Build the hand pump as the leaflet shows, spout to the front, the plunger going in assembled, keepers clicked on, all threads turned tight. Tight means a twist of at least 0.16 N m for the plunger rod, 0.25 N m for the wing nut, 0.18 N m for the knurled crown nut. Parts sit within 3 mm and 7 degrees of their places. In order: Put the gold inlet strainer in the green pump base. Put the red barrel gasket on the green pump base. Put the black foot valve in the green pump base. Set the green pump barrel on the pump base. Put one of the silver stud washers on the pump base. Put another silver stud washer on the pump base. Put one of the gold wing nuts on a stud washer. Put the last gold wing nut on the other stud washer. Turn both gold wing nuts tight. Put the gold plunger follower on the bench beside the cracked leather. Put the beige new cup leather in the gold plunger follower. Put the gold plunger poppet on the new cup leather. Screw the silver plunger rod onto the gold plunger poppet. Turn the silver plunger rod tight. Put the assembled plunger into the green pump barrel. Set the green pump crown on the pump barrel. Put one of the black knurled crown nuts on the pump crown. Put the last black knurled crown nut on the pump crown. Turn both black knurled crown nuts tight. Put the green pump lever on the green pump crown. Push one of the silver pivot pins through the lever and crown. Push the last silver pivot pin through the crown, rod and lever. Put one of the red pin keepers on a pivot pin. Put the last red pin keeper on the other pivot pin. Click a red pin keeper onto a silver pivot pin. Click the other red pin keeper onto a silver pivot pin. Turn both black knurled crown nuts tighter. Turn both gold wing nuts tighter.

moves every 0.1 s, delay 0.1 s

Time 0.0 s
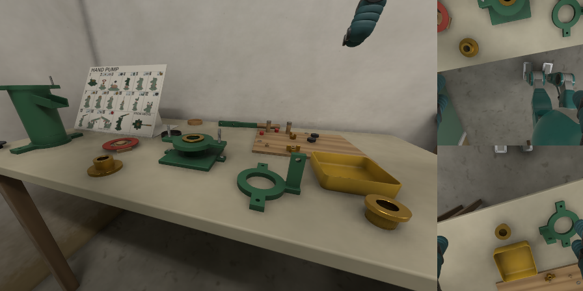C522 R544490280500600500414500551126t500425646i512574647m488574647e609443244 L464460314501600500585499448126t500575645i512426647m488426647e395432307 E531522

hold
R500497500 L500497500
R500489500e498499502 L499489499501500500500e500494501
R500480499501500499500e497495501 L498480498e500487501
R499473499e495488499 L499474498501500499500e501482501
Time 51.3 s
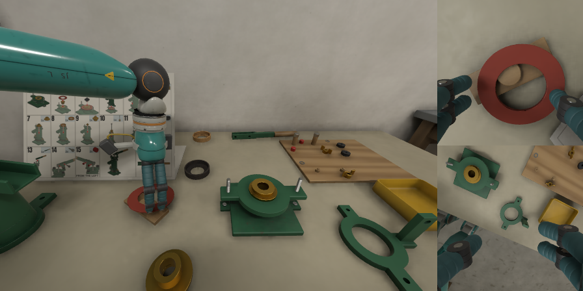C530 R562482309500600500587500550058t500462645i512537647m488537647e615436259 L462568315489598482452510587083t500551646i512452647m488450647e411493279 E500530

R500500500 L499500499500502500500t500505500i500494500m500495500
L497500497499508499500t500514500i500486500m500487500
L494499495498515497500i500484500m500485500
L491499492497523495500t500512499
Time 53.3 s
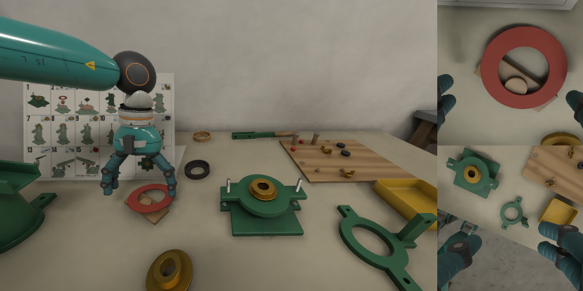C530 R562482309500600500587500550058t500462645i512537647m488537647e615436259 L459565315490598481599508488117t500568645i512434647m488434647e409488280 E500530

L504505505499512498500
hold
L500501500500501499500
hold
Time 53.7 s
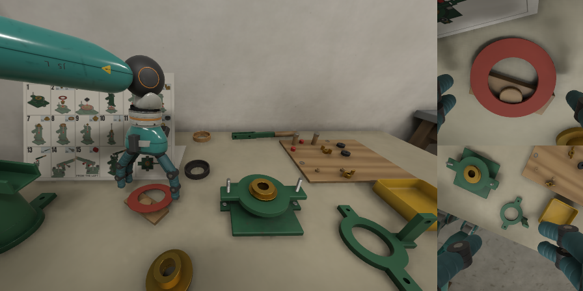C530 R562482309500600500587500550058t500462645i512537647m488537647e615436259 L460567317490598481596505473117t500568645i512434647m488434647e411488280 E500530

hold
L500507499501500500500
L500515498502500499500
L500517498
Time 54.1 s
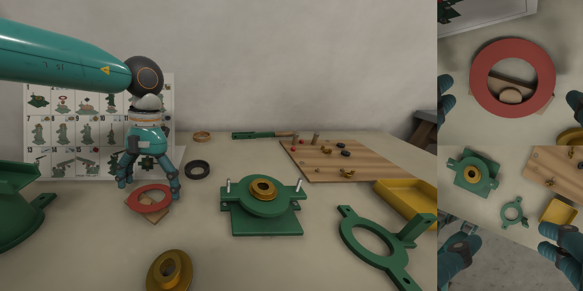C530 R562482309500600500587500550058t500462645i512537647m488537647e615436259 L460568317491598482596504473117t500568645i512434647m488434647e411489280 E500530

L500514500
L501508500
hold
hold
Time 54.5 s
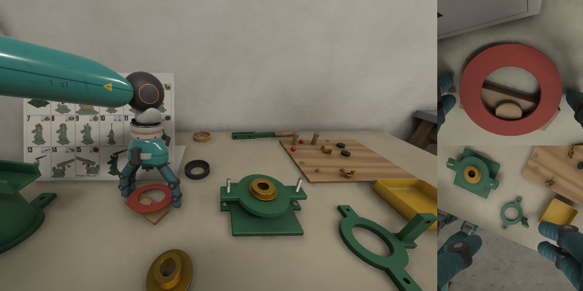C530 R562482309500600500587500550058t500462645i512537647m488537647e615436259 L460573317492598483596503473117t500568645i512434647m488434647e411492279 E500530

hold
Lt500495500i500503499m500503499
Lt500487500i500511499m500511499
Li500511500
Lt500488501i500512500m500502500
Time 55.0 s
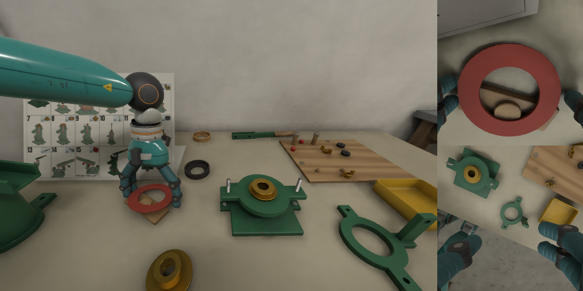C530 R562482309500600500587500550058t500462645i512537647m488537647e615437259 L460573317493598483596502473106t500564645i512440647m488440646e411492279 E500530

Lt500492501i500506500m500495500
Lt500492501i500505500
Lt500501501i500501500m500506500
Lt500497502i500504501m500512501
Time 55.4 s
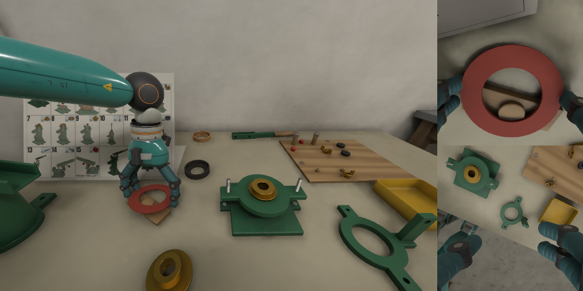C530 R562482309500600500587500550058t500462645i512537647m488537647e615437259 L460573317493598483596502472098t500558645i512448647m488439646e411492279 E500530

Lt500492502i500508501m500515501
Lm500510501
Lt500487501i500509500m500509500
Li500509500
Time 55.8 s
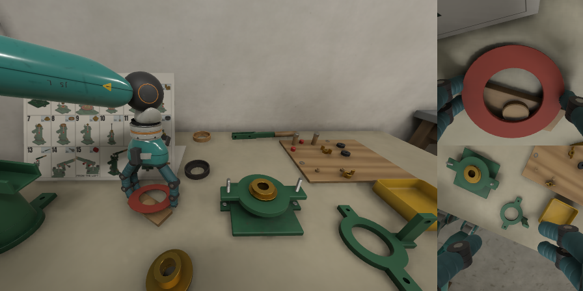C530 R562482309500600500587500550058t500462645i512537647m488537647e615437259 L460573317492598483596503473092t500558646i512450647m488448647e411492279 E500530

Lt500486501i500510500m500508500
Lt500485500i500510500m500508500
Li500507499m500508499
Lt500492500i500505500m500506500
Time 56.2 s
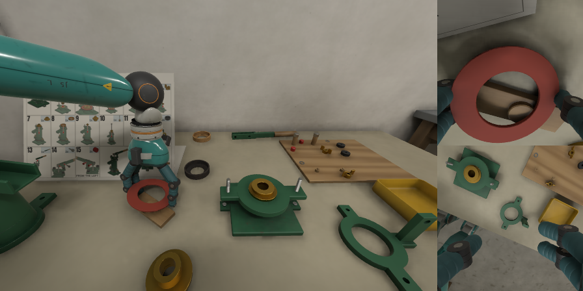C530 R562482309500600500587500550058t500462645i512537647m488537647e615437259 L461573317493598483596502472081t500553646i512456647m488454647e411492279 E500530

Lt500495500i500503500m500503500
L498501500t500498500i500500501m500500501
L499500500t500500501i500498500m500498500
L499499500t500502500i500497500m500497500
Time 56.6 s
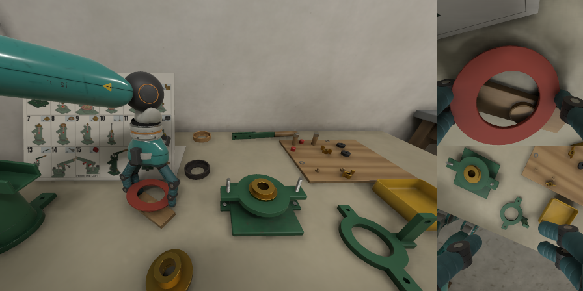C530 R562482309500600500587500550058t500462645i512537647m488537647e615437259 L460573317492598483596503473082t500554646i512457647m488454647e411492279 E500530

Lt500503500i500496500m500496500
L500499499t500504500i500495500m500495500
Lt500511500i500483500m500486500
L500500500t500513500i500479500m500481500
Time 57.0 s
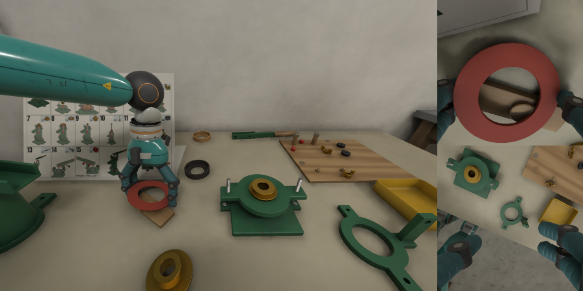C530 R562482309500600500587500550058t500462645i512537647m488537647e615436259 L460573316492598483596504473090t500558646i512452647m488450647e411492279 E500530

Lt500511500
Lt500505499
hold
hold
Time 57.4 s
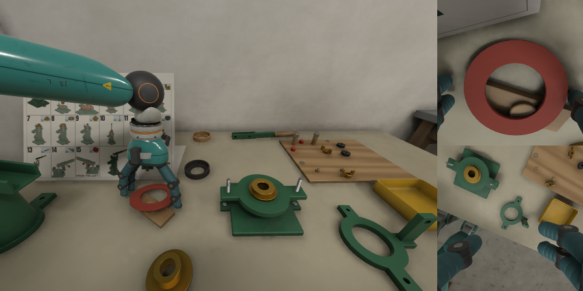C530 R562482309500600500587500550058t500462645i512537647m488537647e615436259 L460573317491598483596504473120t500570646i512433647m488432647e411492279 E500530

Lt500499500
hold
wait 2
L502500500499500499500t500496500i500504500m500504500
L503500501497500499500
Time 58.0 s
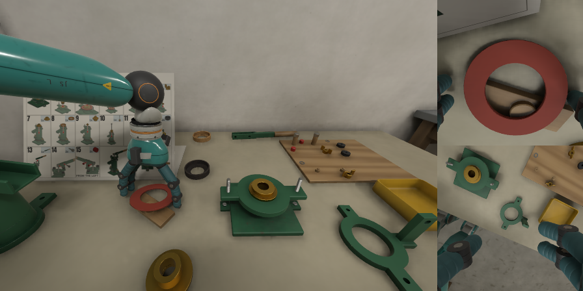C530 R562482309500600500587500550058t500462645i512537647m488537647e615437259 L460573316492598483596503473119t500569646i512432647m488432647e411492279 E500530

L504500501497500499500t500497500i500501500m500501500
L503499501497500499500t500497501i500501501m500502501
L502499501t500499500i500501500m500501500
Lt500498501m500503500
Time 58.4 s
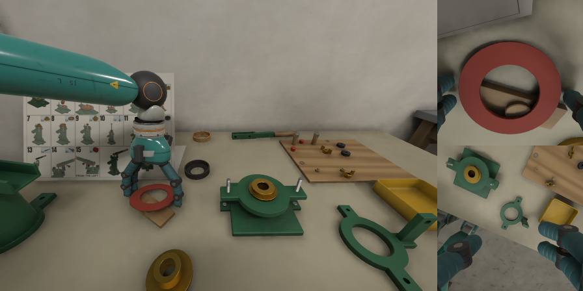C530 R562482309500600500587500550058t500462645i512537647m488537647e615436259 L462573317493597478596501473111t500564646i512435648m488436647e413492280 E500530

Lt500494502i500506501m500506501
Lt500501499i500500499m500500499
Lt500498500i500501500m500501500
Lt500504498i500498499m500497499
Lt500498499i500502499m500503499
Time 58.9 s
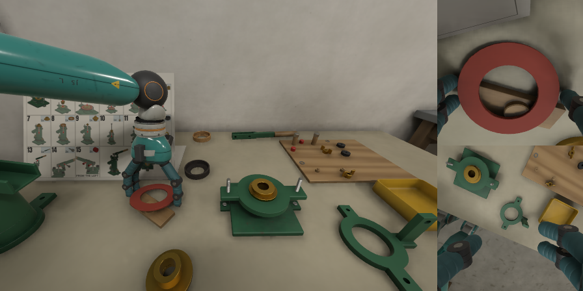C530 R562482309500600500587500550058t500462645i512537647m488537647e615436259 L462573317493597478596501472108t500563646i512438647m488438647e413492280 E500530

Lt500496499i500503499
Lt500495500i500504500m500504500
Lt500496500i500505500m500505500
Li500505500
Lt500498500
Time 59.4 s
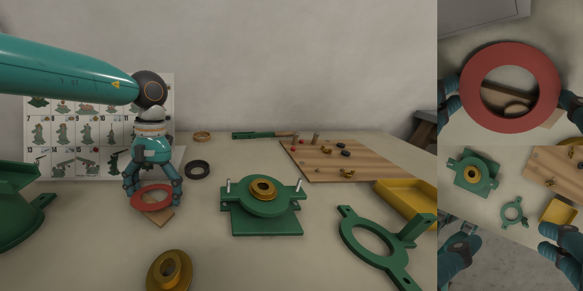C530 R562482309500600500587500550058t500462645i512537647m488537647e615436259 L462573317493597478596501472098t500558645i512443647m488443646e413492280 E500530

Lt500499500i500501500m500501500
Lt500499501i500502501m500504501
Lt500496501i500504501m500505501
hold
Lt500494500i500504500m500505500
Lm500505500
Lm500506500
L500499500t500496500m500505500
L500490500t500497500i500502500m500503500
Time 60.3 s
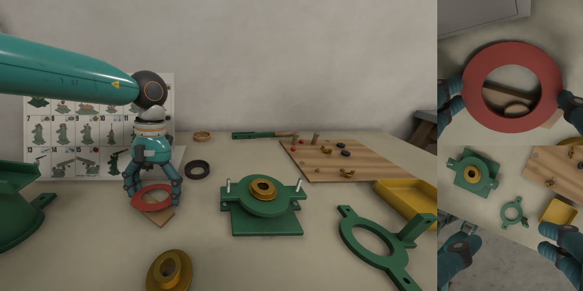C530 R562482309500600500587500550058t500462645i512537647m488537647e615437259 L462573317493597478596501472093t500557646i512447647m488446647e413492280 E500530

L502478500500501499500t500498500i500501500
L513466499502504499500t500499500m500502500
L525459498503506498500i500500499
L535457497503509497500m500502500
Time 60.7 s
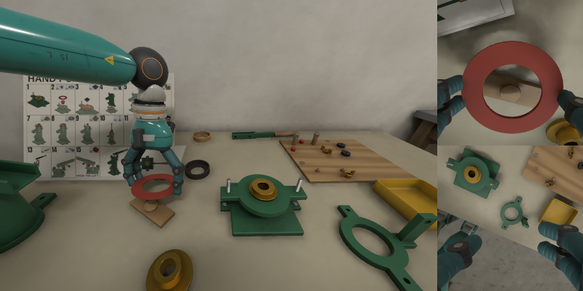C530 R562482309500600500587500550058t500462645i512537647m488537647e615436259 L466561317494598481595500469094t500558645i512447647m488446646e412488281 E500530

L541459496503511497500
L546463495504512497500t500499500m500501500
L550468495504512497500
L554479494505513497500
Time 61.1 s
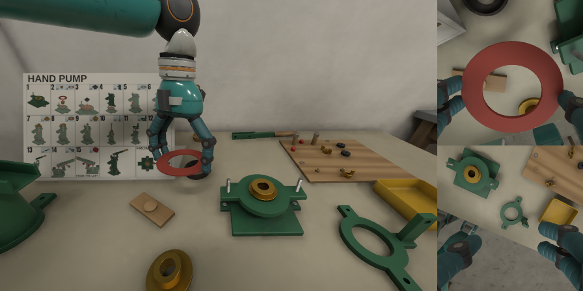C530 R562482309500600500587500550058t500462645i512537647m488537647e615437259 L484544315496599487588498453094t500558645i512447646m488446646e419479285 E500530

L558491494505514497500i500500501
L558506495505513497500
L555517495505512498500
L547525495504510498500
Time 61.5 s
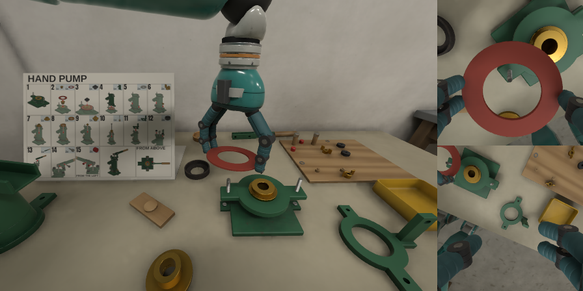C530 R562482309500600500587500550058t500462645i512537647m488537647e615436259 L510543312498600495577499436095t500558645i512446647m488446646e438477288 E500530

L538529496503508498500
L521528498502504499500
L506522500
L500512500
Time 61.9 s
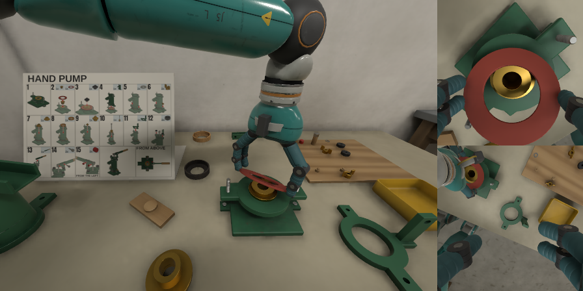C530 R562482309500600500587500550058t500462645i512537647m488537647e615437259 L523554311499600499570501429094t500558645i512447647m488446646e453483286 E500530

hold
hold
hold
L499501500501500499500
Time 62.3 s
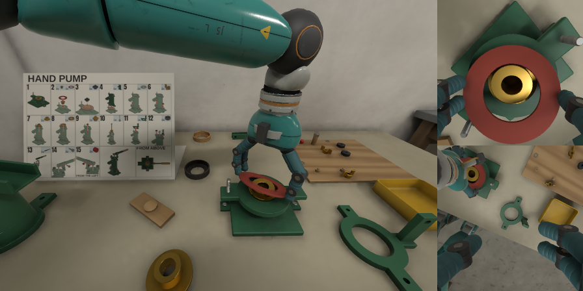C530 R562482309500600500587500550058t500462645i512537647m488537647e615436259 L523556311499600500571500429094t500558645i512447647m488446646e454485286 E500530

L499503500507500494500
L499505499514500488500
L498505497516500486500
L498506497516500486500
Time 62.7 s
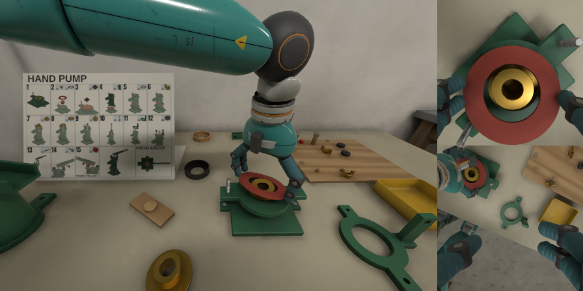C530 R562482309500600500587500550058t500462645i512537647m488537647e615437259 L523558311511598514571502429094t500558645i512447647m488446646e446486286 E500530

L500506497515500487500
L500504498509500491500
L500502499
L500504500
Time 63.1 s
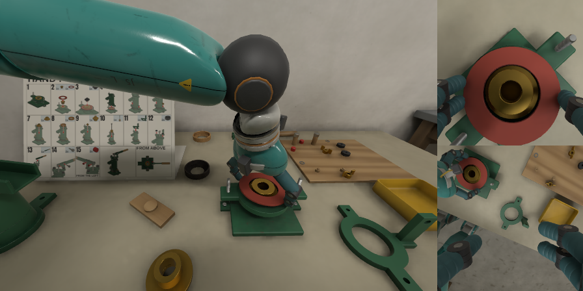C530 R562482309500600500587500550058t500462645i512537647m488537647e615437259 L523559311526592530571503430094t500558645i512447647m488446646e434490285 E500530

L500506500
L500506500
L500505500
L500500500
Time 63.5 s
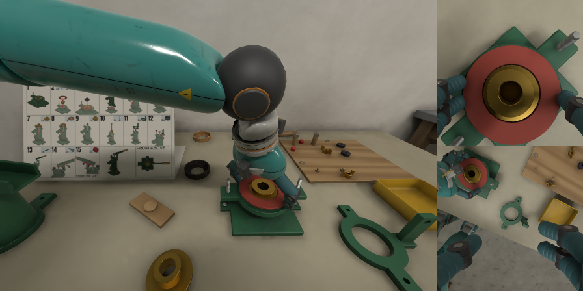C530 R562482309500600500587500550058t500462645i512537647m488537647e615437259 L523561311526592530571503430094t500557645i512447647m488446646e434491285 E500530

hold
hold
hold
hold
hold
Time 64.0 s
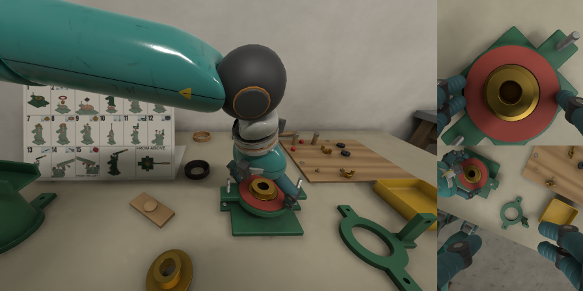C530 R562482309500600500587500550058t500462645i512537647m488537647e615437259 L523561311526592530571503430094t500557645i512447647m488446646e434491285 E500530

hold
Lt500501501i500499500m500501501
Lt500504501i500495500m500496501
Lt500507501i500491500m500491501
Lt500507500i500490500m500491500
Lt500505499
hold
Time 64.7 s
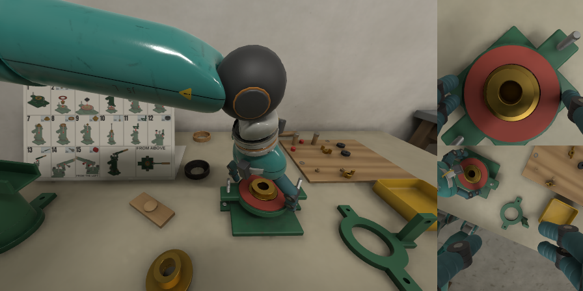C530 R562482309500600500587500550058t500462645i512537647m488537647e615437259 L523561311526592530571503430110t500564646i512438647m488438647e434491285 E500530

Lt500501500
hold
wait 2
L500498500t500498500
L500489500t500490500i500508500m500508500
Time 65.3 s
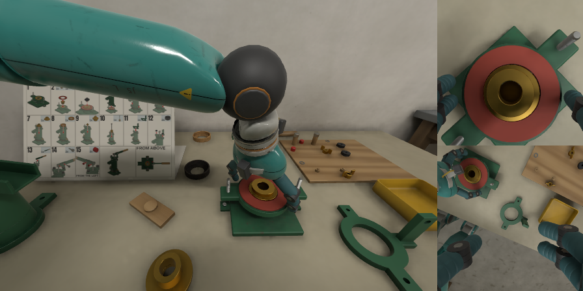C530 R562482309500600500587500550058t500462645i512537647m488537647e615436259 L523561311526592530571503430113t500566646i512436647m488436647e434491285 E500530

L498477502500499500500t500487500i500511500m500511500
L492464508498496499500i500511500m500511500
L485456517497492498500t500493500i500511500m500511500
L479453522495488498500i500511500m500511500
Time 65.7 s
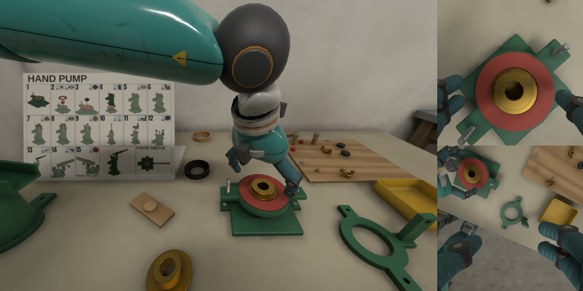C530 R562482309500600500587500550058t500462645i512537647m488537647e615436259 L521552312525592530573502432092t500555646i512445647m488446647e432486286 E500530

L475453526494486498500t500496500i500511500m500511500
L474452528494485498500t500494500i500511500m500511500
L473453528494485498500t500492500i500509500m500505500
L473453528494485498500t500491500i500505500m500505500
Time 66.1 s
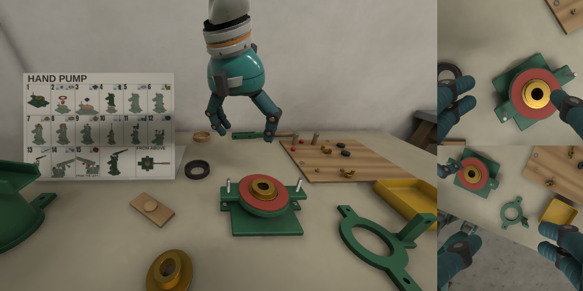C530 R562482309500600500587500550058t500462645i512537647m488537647e615437259 L511531323523593527585494448075t500550646i512457647m488458647e425474287 E500530

L473454528495485498500t500491500i500504500m500504500
L470455527495484498500t500497500i500501500m500501500
L465457524494483498500i500505499m500505499
L458463518494483498500t500497500i500501500m500501500
